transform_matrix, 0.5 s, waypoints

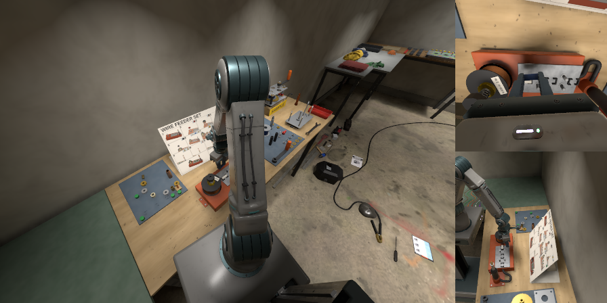R 432 -133 119, 1 0 -100, 31 -95 0, 29. Base. Camera -9 108 765, 57 -36 -73, -54 -84 0
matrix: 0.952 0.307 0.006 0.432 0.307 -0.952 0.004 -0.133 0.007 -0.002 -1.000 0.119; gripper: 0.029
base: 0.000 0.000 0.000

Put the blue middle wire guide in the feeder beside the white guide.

matrix: 0.982 0.189 0.002 0.403 0.189 -0.982 0.000 -0.196 0.002 0.001 -1.000 0.102; gripper: 0.015
